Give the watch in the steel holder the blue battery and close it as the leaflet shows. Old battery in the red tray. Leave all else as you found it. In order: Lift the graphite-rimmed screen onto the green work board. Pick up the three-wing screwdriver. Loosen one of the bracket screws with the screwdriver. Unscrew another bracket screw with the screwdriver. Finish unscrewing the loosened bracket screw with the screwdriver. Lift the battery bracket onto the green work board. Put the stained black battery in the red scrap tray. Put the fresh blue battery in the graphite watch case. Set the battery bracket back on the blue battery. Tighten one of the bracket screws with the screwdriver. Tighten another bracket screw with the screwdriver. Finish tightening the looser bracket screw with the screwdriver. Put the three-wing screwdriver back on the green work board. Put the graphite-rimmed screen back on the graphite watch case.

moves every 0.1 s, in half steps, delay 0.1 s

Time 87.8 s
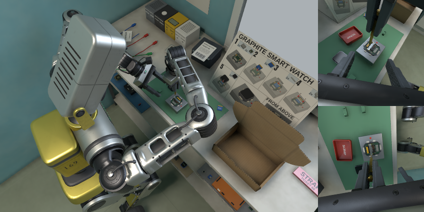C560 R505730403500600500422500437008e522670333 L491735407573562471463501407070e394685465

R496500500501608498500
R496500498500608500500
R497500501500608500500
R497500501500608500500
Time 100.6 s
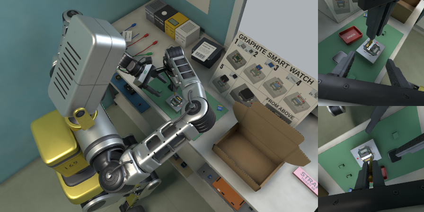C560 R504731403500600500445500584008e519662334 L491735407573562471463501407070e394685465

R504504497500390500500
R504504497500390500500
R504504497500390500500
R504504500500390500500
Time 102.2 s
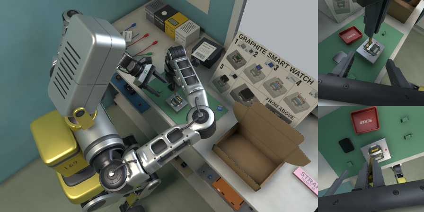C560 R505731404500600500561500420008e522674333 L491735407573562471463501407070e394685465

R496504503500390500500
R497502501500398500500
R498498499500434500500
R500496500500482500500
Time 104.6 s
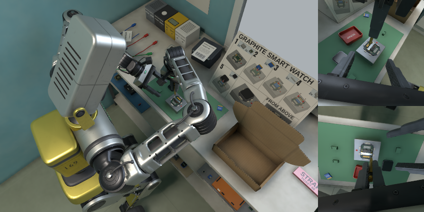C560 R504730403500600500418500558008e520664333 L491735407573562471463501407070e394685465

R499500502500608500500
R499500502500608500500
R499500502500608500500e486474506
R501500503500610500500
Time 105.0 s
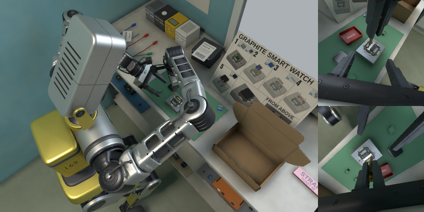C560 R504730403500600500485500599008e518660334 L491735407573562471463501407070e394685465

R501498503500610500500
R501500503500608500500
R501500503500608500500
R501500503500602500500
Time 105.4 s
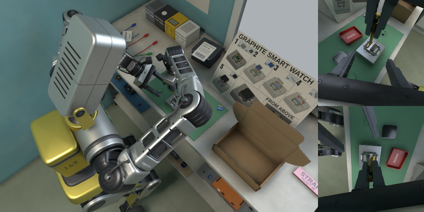C560 R504730404500600500561500579008e515655335 L491735407573562471463501407070e394685465

R501498503500564500500
R502500501500524500500
hold
hold
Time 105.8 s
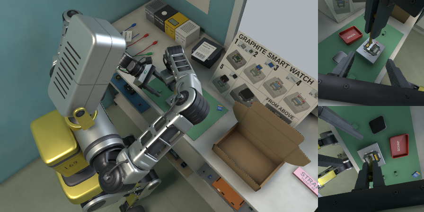C560 R504730404500600500587500550008e513653336 L491735407573562471463501407070e394685465

hold
R498500499
R496500500501500498500
hold
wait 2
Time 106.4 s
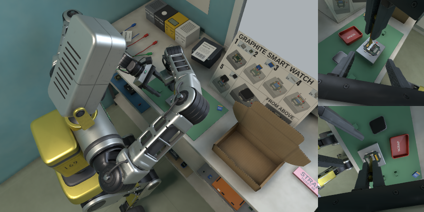C560 R503730404501600501586499550008e513652336 L491735407573562471463501407070e394685465

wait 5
R502498501499500502500
hold
hold
hold
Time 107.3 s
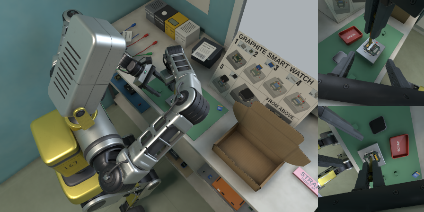C560 R504730404500600500587500550008e513653336 L491735407573562471463501407070e394685465

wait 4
R500502500
hold
R500504500
R500504500
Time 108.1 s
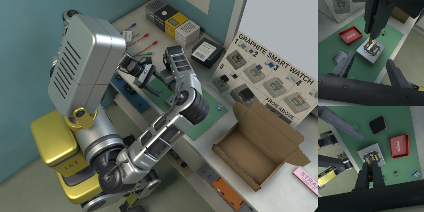C560 R504730404500600500586500550008e513653336 L491735407573562471463501407070e394685465

R500506500
hold
hold
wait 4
R497504501498454499500
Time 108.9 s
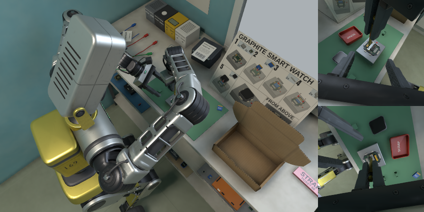C560 R504731404500600501586500550008e513653336 L491735407573562471463501407070e394685465

R496504498498408499500
R499502497499390502500
R500502496499390502500
R500502496500388500500
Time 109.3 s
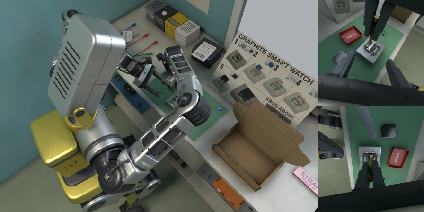C560 R503731404500600500550500587008e515656336 L491735407573562471463501407070e394685465

R500504496500388500500
R503504495502388501500
R503504495502388501500
R504504497500388500500
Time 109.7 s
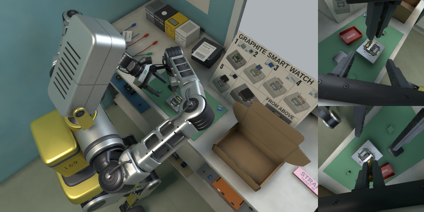C560 R503731403500600500471500596008e518661334 L491735407573562471463501407070e394685465

R504504497500388500500
R505504498500388500500
R505504498500388500500e507514495
R505504498500388500500
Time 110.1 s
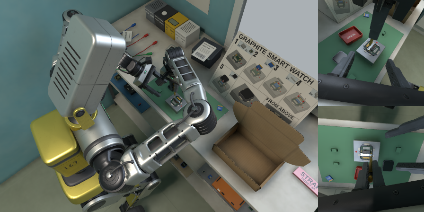C560 R504731402500600500410500544008e520665333 L491735407573562471463501407070e394685465

R504504500500388500500
R504504500500388500500
R505504503499390502500
R505504503499390502500
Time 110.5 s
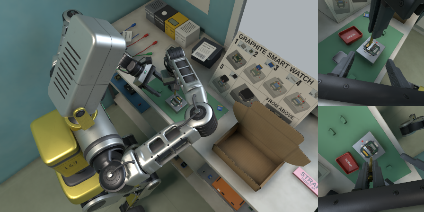C560 R505731402500600500407500464008e522668333 L491735407573562471463501407070e394685465

R504504505500388500500
R503504504500388500500
R502504505500388500500
R500504504500388500500e500510504
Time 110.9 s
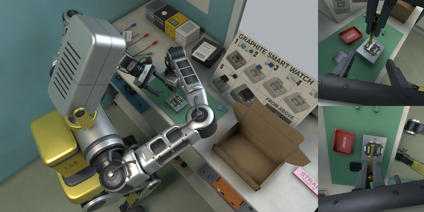C560 R505731403500600500461500408008e522671333 L491735407573562471463501407070e394685465

R500504504500388500500
R501504503502388501500
R500504504499388502500
R498504504500388500500
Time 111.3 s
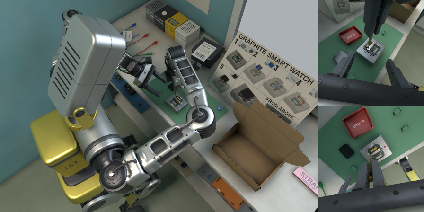C560 R505731404500600500541500409008e522673333 L491735407573562471463501407070e394685465

R496502503500396500500
R497498501500434500500
R500496500500482500500
R502494501500540500500
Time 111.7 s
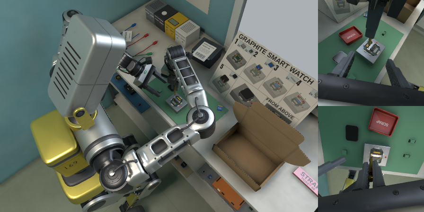C560 R505731404500600500589500455008e522675334 L491735407573562471463500407070e394685465

R503496499500586500500e498486499
R504500497500606500500
R504500497500610500500
R503500495500612500500
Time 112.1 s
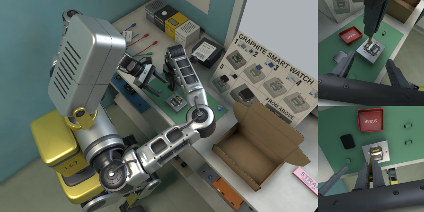C560 R505730404500600500557500418008e522673334 L491735407573562471463500407070e394685465

R501500494500612500500
R500500496500610500500
R499500497500610500500e497482496
R497500496500610500500
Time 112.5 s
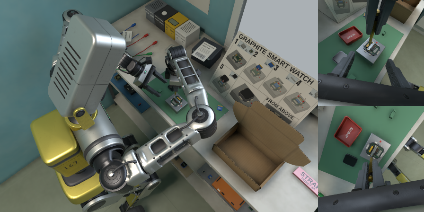C560 R506730403500600500479500402008e522672333 L491735407573562471463501407070e394685465

R497498496500610500500
R497500496500610500500
R497500496500612500500
R496500498500612500500
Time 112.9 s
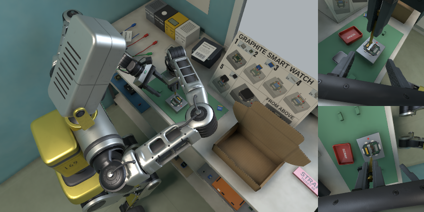C560 R505730402500600500414500448008e522668332 L491735407573562471463501407070e394685465

R495500497500610500500
R495500502498610499500
R495498502500610500500e489474503
R496500503500610500500
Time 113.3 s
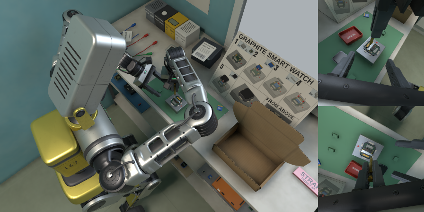C560 R504730402500600500404500527008e521665332 L491735407573562471463501407070e394685465

R496500503500610500500
R496500503500612500500
R498500504500612500500
R498500504500610500500
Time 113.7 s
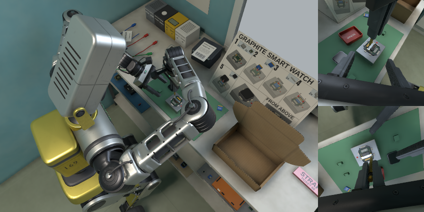C560 R503730403500600500454500589008e518661333 L491735407573562471463500407070e394685465

R500500504500610500500
R499500506498610499500
R500498504500610500500
R503498504500612500500
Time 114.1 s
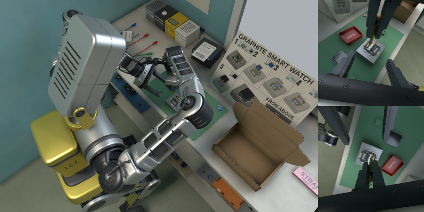C560 R503730404500600500534500594008e516657335 L491735407573562471463501407070e394685465

R507500499500604500500
R522500480500564500500
R534500461500524500500
R528500467
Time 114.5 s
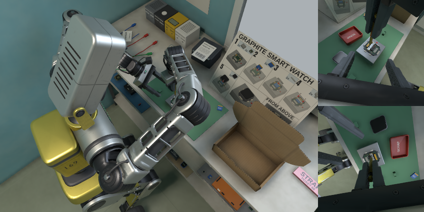C560 R505730403500600500585500552008e514653334 L491735407573562471463500407070e394685465

hold
hold
hold
hold
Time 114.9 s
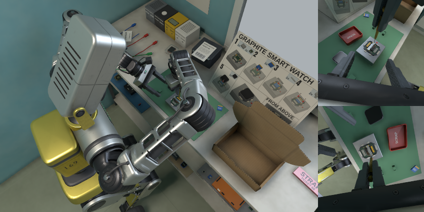C560 R509730398500600500587500550008e516652330 L491735407573562471463500407070e394685465

R501500498
R501500498501500498500
hold
hold
hold
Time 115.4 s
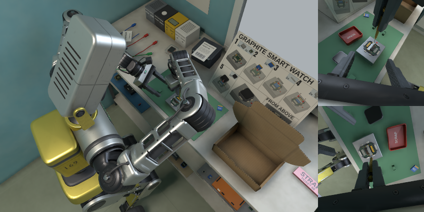C560 R509730398501600500587499550008e516652330 L491735407573562471463501407070e394685465

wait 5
R500502500
hold
R500504500
hold
R500504500
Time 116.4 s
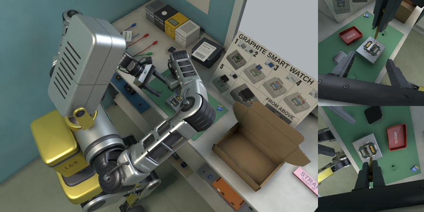C560 R509731398501600500587499550008e516652330 L491735407573562471463501407070e394685465

hold
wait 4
R498504499500456500500
R497504496500414500500
R498504495500396500500
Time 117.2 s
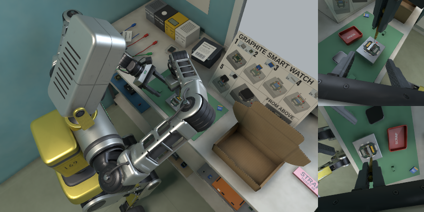C560 R509731398501600500580499560008e517653330 L491735407573562471463501407070e394685465

R500504496500394500500e513516493
R499504497498394499500
R500504496498394499500
R502504496498392499500
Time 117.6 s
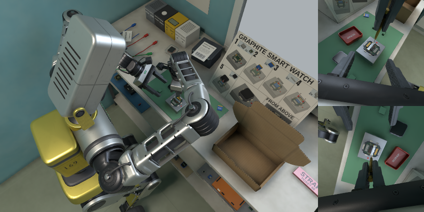C560 R508731397501600501516499599008e519656328 L491735407573562471463501407070e394685465

R503504495500392500500
R503504495500394500500
R504504497498394499500
R504504497498394499500
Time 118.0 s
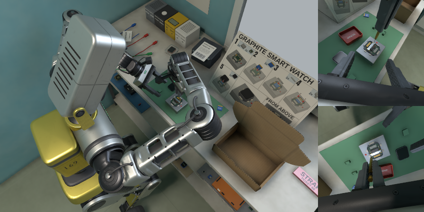C560 R509731397501600501442499582008e522661327 L491735407573562471463501407070e394685465

R503502499498394499500
R504502497500394500500
R505502498500394500500
R504502500500394500500e505514498
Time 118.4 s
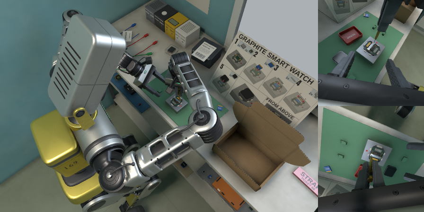C560 R509731396501600501402501518008e524665326 L491735407573562471463501407070e394685465

R504502502498394499500
R504502502498394499500
R504502502500394500500
R504502502500394500500
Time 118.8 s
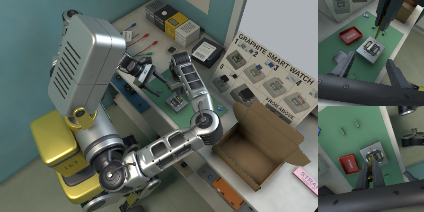C560 R510731396501600501418501443008e525668326 L491735407573562471463501407070e394685465

R503502504498394499500e501510503
R502502505498396499500
R500502504498396499500
R500502504500394500500
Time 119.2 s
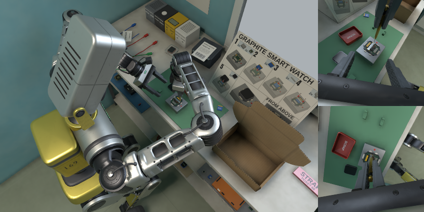C560 R511731397501600500481501402008e525670326 L491735407573562471463501407070e394685465

R500502504500394500500
R498502504500394500500
R497502501501402498500e500500500
R499498502500438500500
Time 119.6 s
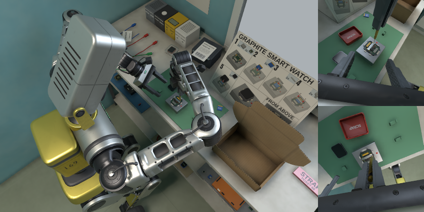C560 R510731398500600501556500417008e526673327 L491735407573562471463501407070e394685465

R502494501
R500494500500496500500
hold
hold
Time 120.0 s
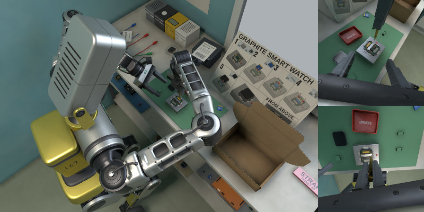C560 R510730398500600501576500435008e526672327 L491735407573562471463500407070e394685465

hold
hold
R500482500
R501464498
R506444485
